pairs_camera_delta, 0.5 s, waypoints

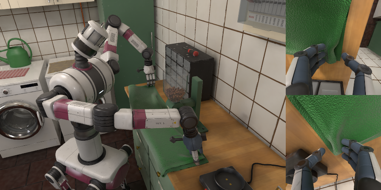R 241 277 954, 29 81 51, 12 -56 82, 44, tips 0 -31 145, 23 30 147, 0 30 146, -23 30 147. L 51 -97 1648, 6 88 47, -27 -43 86, 43, tips 0 31 145, 23 -30 147, 0 -30 147, -23 -29 147. Camera 1640, -6 -87 -49

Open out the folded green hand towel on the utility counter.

R: position x=+0 y=+0 z=-4 rotation rx=-0.1 ry=+0.0 rz=+0.1 grip=+12 thumb thumb_x=+0 thumb_y=-6 thumb_z=+0 index index_x=+0 index_y=+6 index_z=+0 middle middle_x=+0 middle_y=+6 middle_z=+0 ring ring_x=+0 ring_y=+6 ring_z=+0 | L: position x=-2 y=-2 z=+4 grip=+13 thumb thumb_x=+0 thumb_y=+7 thumb_z=+0 index index_x=+0 index_y=-7 index_z=+0 middle middle_x=+0 middle_y=-7 middle_z=+0 ring ring_x=+0 ring_y=-7 ring_z=+0
